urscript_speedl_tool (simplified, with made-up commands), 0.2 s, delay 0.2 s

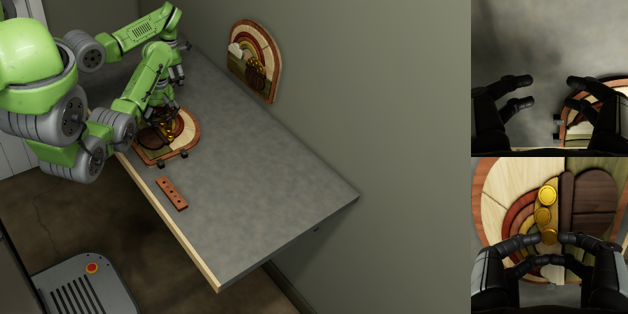R -154 943 1047, 0 100 0, -81 0 -59, 20, tips 18 -18 131, 18 18 130, -18 6 129, -18 -6 129. L -145 930 1250, 0 100 0, 57 0 -82, 45, tips 18 30 131, 18 -30 130, -18 -31 130, -18 31 130. Base. Camera 984, 8 72 69, 99 -10 0

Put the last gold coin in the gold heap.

right: speedl(in_tool([-0.001, -0.001, 0.013, 0.00, 0.00, 0.00]), a=5)
right: rq_move(245)
right: set_thumb([0.000, 0.000, 0.000])
right: set_index([0.000, 0.000, -0.005])
right: set_middle([0.000, 0.000, 0.000])
right: set_ring([0.000, 0.000, 0.000])
left: speedl(in_tool([0.000, 0.000, 0.000, 0.00, 0.00, 0.00]), a=5)
left: rq_move(164)
left: set_thumb([0.000, 0.000, 0.000])
left: set_index([0.000, 0.000, 0.000])
left: set_middle([0.000, 0.000, 0.000])
left: set_ring([0.000, 0.000, 0.000])
set_base([0.000, 0.000, 0.00])
